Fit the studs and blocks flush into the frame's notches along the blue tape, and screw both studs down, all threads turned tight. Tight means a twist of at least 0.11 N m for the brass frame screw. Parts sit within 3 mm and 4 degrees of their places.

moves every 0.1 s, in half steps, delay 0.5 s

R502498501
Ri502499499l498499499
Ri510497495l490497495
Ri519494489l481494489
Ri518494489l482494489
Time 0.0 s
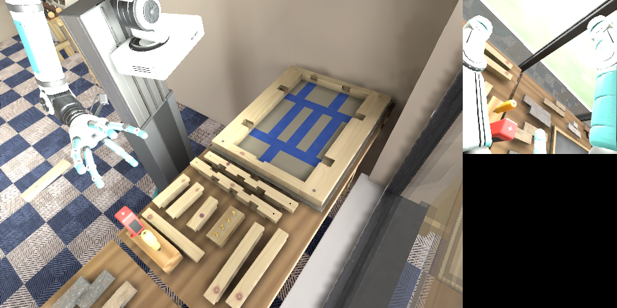C551 R411624358571528436431508428158t500410647i585472647m553573647r447573647l415472647e388513433

Ri516495489l484495489
Ri512496491l488496491
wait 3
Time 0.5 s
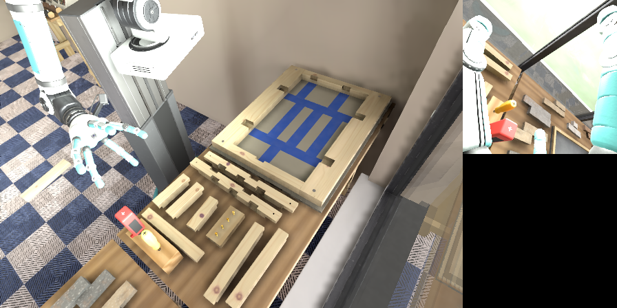C551 R411624358571528436431508428158t500410647i598468640m553573647r447573647l402468640e388513433

hold
hold
Re505504508
Re510506514
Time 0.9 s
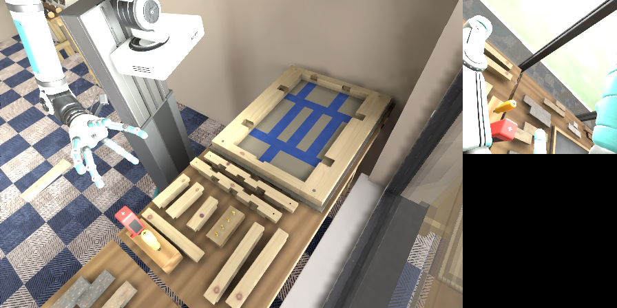C551 R411624358571528436431508428158t500410647i613463629m553573647r447573647l387463629e388513433

Re510508519
R501496503e512508519
Re514512525
Re516514525
Re517516528
Re519518530
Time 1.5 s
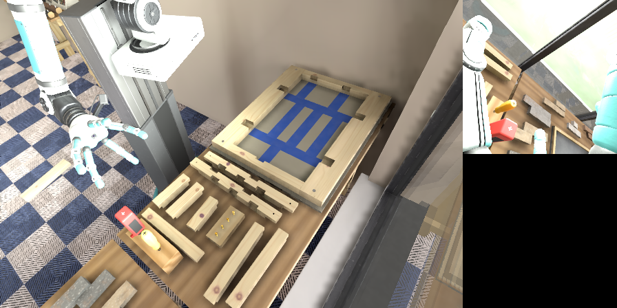C551 R411624358571529435431508428158t500410647i613463629m553573647r447573647l387463629e388514434

Re520522533
Re520524533
Re520524533
Re520526533
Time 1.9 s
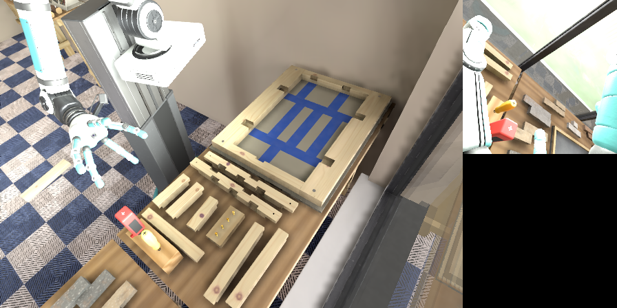C551 R411624358571529435431508428158t500410647i613463629m553573647r447573647l387463629e391516439

Re520528533
Re520528533
Re519530530
Re519530530
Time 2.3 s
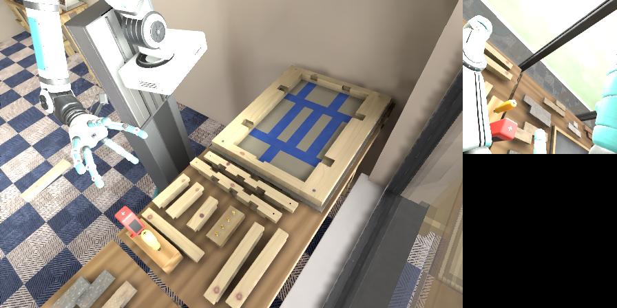C551 R411624358571529436431508428158t500410647i613463629m553573647r447573647l387463629e395521446

Re517530528
Re514528525
Re513526522
Re511524517
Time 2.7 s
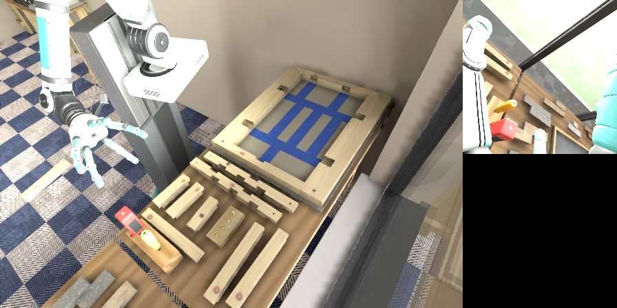C551 R411624358571529436431508428158t500410647i613463629m553573647r447573647l387463629e400527453

Re508520514
R503500499e507516511
R503502499e504512506
Re503508503
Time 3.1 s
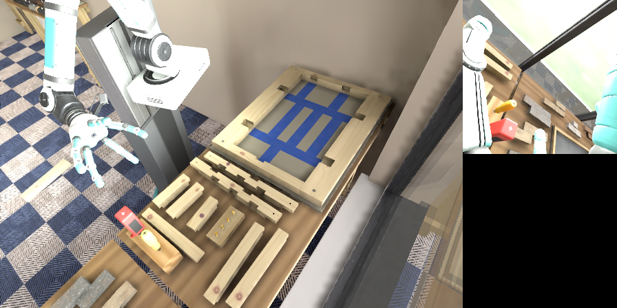C551 R411624358571529436431508428158t500410647i613463629m553573647r447573647l387463629e403533459

hold
hold
R501502503
R507510505t500504500m498497500r502497500
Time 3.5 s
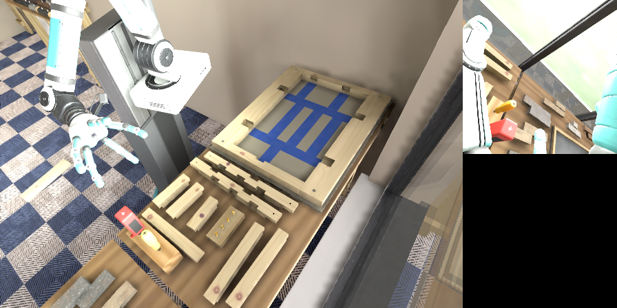C551 R411624358571529436431508428158t500410647i613463629m553573647r447573647l387463629e406537462

R516520508501500503500t500507500m496494500r504494500
R533538514508498507500t500510500m494492500r506492500
R547552522515496512500t500510500m494492500r506492500
R555562525521496518500t500509500m494492500r506492500
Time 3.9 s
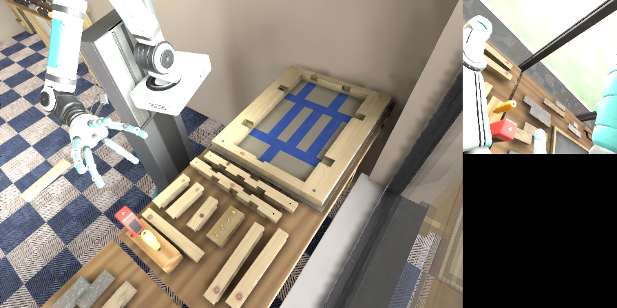C551 R411624358571528436431508428158t500410647i613463629m553573647r447573647l387463629e406538463

R559566526526494522500t500507500m494491500r506491500
R559568526527492525500t500505500m494491500r506491500
R559566526527492525500t500505500m494491500r506491500
R559566526529494526500t500506500m493491500r506491500
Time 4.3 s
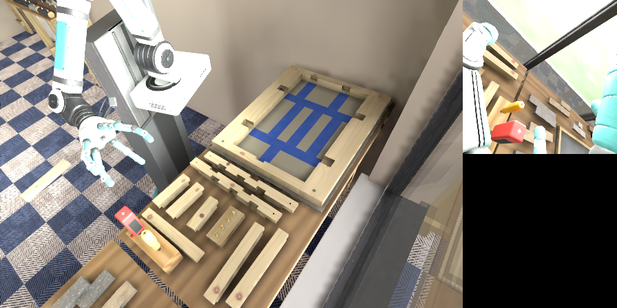C551 R416630360570533437432509428145t500419647i613463629m548565647r452565647l387463629e407538463

R559568526530492524500t500507500m493491500r507491500
R559568524530492524500t500508500m493491500r507491500
R557566524530492524500t500508500m493491500r507491500
R557566524530492524500t500508500m493491500r507491500
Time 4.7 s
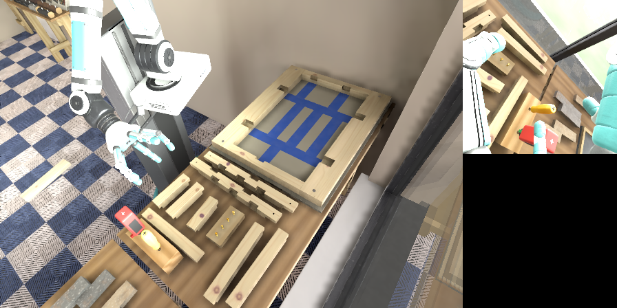C551 R427643365567552447433511426125t500428647i613463629m541556647r459556647l387463629e410537464

R557566524528492523500t500508500m493491500r507491500
R559568524528492521500t500509500m493490500r507490500
R559568524530492522500t500510500m497495500r504494500
R559568526530492522500t500510500m497495500r503495500
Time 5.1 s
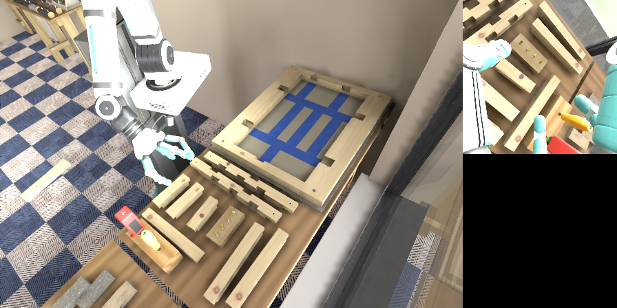C551 R441661372556576466435515426099t500437647i613463629m532544647r468544647l387463629e413538462

R559568526530492522500t500511500m498496500r503497500
R559568526531492520500t500511500
R557568524529492519500t500504499m497496499r503496499
R555566525523492517500t500510497i497501502m494492497r506491497l503501502
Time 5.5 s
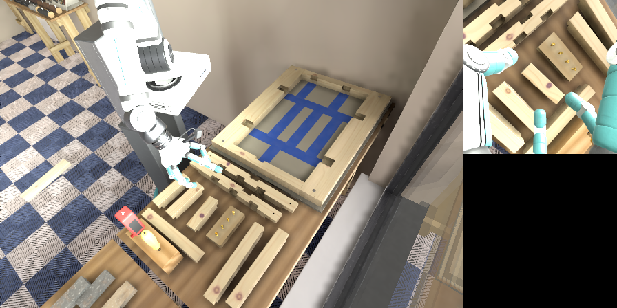C551 R452674377545588484436520425077t500446647i613463629m525535647r475535647l387463629e418541451

R549560523517494513500t500501500i500501500m499500500r500499500l500501500
R536544518511498506500t500501501i501500499m501502501r498502501l499500499
R521526512m503504501
R508510507
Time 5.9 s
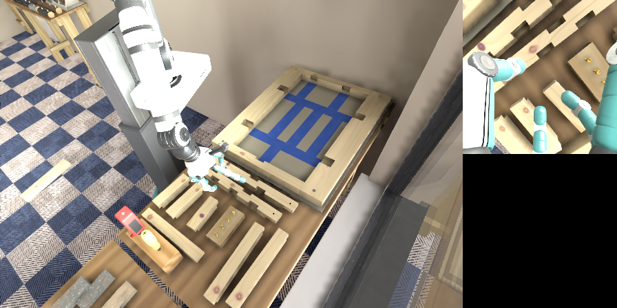C551 R466691383529595511437527427059t500461647i613463629m522529647r479530647l387463629e428548436

R500502504500500500500r499501500
R499498502
hold
hold
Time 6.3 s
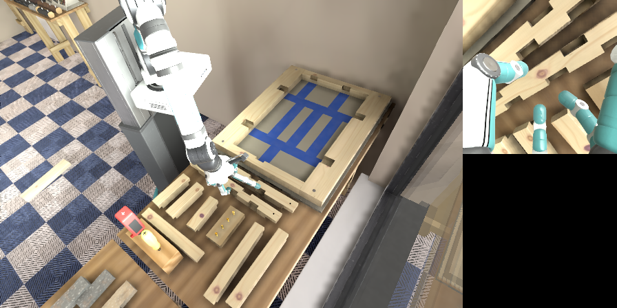C551 R475703387520595523438530428054t500463647i612464629m520528647r480528647l388464629e439558425

hold
R497498501
R497496501
hold
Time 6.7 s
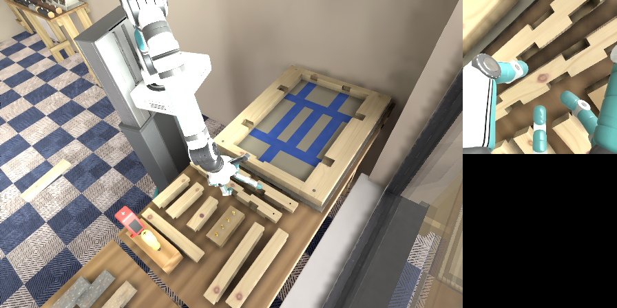C551 R476704388520595523437530428056t500463647i613464629m521529647r479529647l387464629e440559424

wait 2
R497510501
R496522500
R496530499
R498536499
R499540502
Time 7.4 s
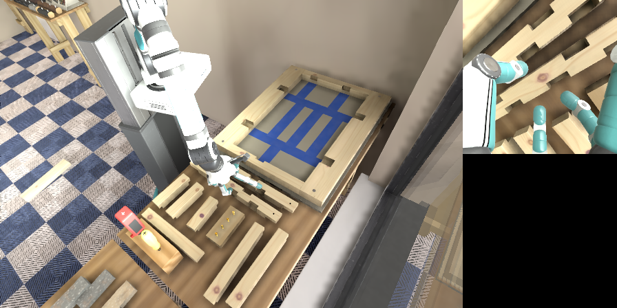C551 R476703388520595523437530428056t500463647i613464629m521529647r478529647l387464629e440559425

R499538502
R499532502
R497524501
R497512501
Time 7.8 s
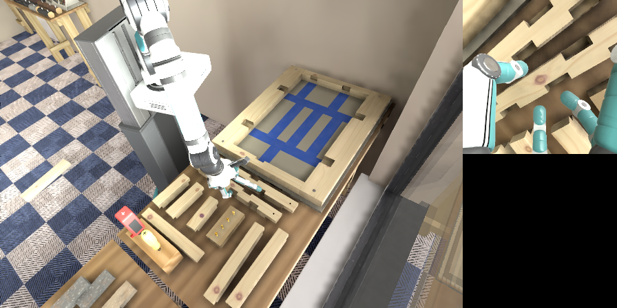C551 R475707388520595523437530428056t500463647i613464629m521529647r478529647l387464629e441561422

hold
hold
Rt500503500m499499500r502498500
Rt500506500m497496500r504496500
